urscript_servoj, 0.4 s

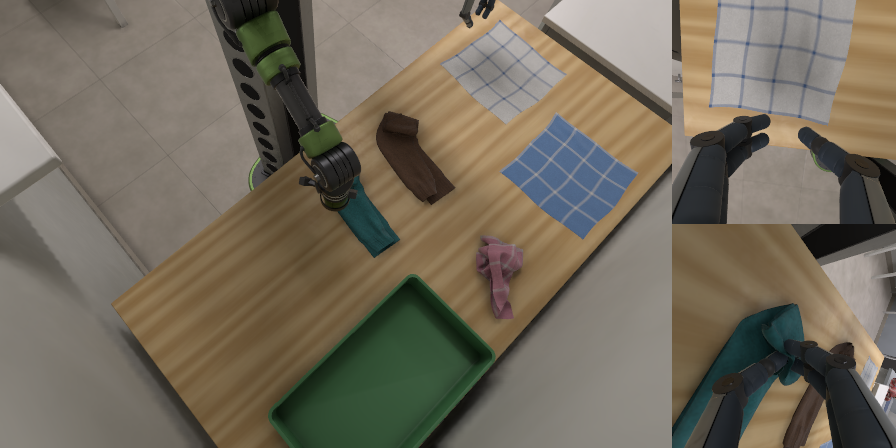R joints 26 -21 87 -3 -64 -134, 237 -236 826, -19 57 -80, -26 76 60, 0, tips 0 -4 145, 12 8 147, -12 11 148. L joints 39 -15 97 28 -106 32, 321 331 904, 21 2 -98, -28 -96 -8, 30, tips 0 24 145, 12 -23 146, -12 -23 146. Torso joints 843. Base. Camera 441 -624 1750, -16 29 -94, 86 51 1
servoj([0.4558, -0.3598, 1.5134, -0.0441, -1.1117, -2.3313]) # right
rq_move(255) # right
set_thumb([0.000, -0.004, 0.145]) # right
set_index([0.012, 0.008, 0.147]) # right
set_middle([-0.012, 0.011, 0.148]) # right
servoj([0.6856, -0.2573, 1.6887, 0.4934, -1.8566, 0.5576]) # left
rq_move(194) # left
set_thumb([0.000, 0.024, 0.145]) # left
set_index([0.012, -0.023, 0.146]) # left
set_middle([-0.012, -0.023, 0.146]) # left
set_torso([0.843])
set_base([0.000, 0.000, 0.0000])

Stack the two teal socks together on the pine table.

servoj([0.5032, -0.3300, 1.4759, 0.0251, -1.1661, -2.4081]) # right
set_thumb([0.000, 0.019, 0.130]) # right
set_index([0.012, -0.013, 0.136]) # right
set_middle([-0.012, -0.014, 0.136]) # right
set_middle([-0.012, -0.024, 0.147]) # left
set_base([0.000, 0.000, 0.0001])
